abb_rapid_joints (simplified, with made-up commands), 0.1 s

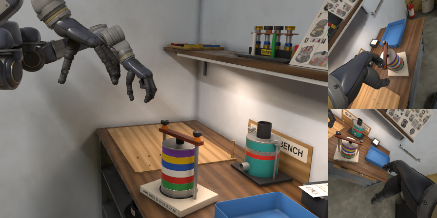R joints 103 97 -45 101 104 -95 7, 339 -431 474, 0 0 -100, 100 0 0, 96, tips 15 -12 123, 21 106 124, 4 106 125, -13 107 122, -28 104 102. L joints 15 107 -88 91 81 -65 48, 493 -69 350, 0 0 -100, -83 56 0, 44, tips 15 -17 124, 23 -76 126, 6 -76 125, -10 -40 66, -21 -40 59. Torso joints 665. Base. Camera 379 -1206 589, 17 96 -24, 99 -17 2
T_ROB_R: MoveAbsJ [102.7,97.0,-44.9,101.2,104.5,-95.0,6.9], v10, fine, tool0;
T_ROB_R: g_MoveTo 96.0;
T_ROB_R: Set_thumb [15.0,-12.1,123.1];
T_ROB_R: Set_index [21.1,105.7,124.2];
T_ROB_R: Set_middle [4.0,106.3,125.3];
T_ROB_R: Set_ring [-12.5,106.7,121.6];
T_ROB_R: Set_little [-28.1,104.4,102.2];
T_ROB_L: MoveAbsJ [15.1,107.4,-87.7,90.7,80.9,-65.4,47.7], v10, fine, tool0;
T_ROB_L: g_MoveTo 43.9;
T_ROB_L: Set_thumb [15.1,-17.3,124.4];
T_ROB_L: Set_index [23.2,-76.3,125.6];
T_ROB_L: Set_middle [6.4,-76.1,124.9];
T_ROB_L: Set_ring [-10.1,-40.1,66.0];
T_ROB_L: Set_little [-21.2,-39.5,59.1];
Set_torso [664.9];
Set_base [0.0,0.0,0.0];

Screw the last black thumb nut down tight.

Stop;
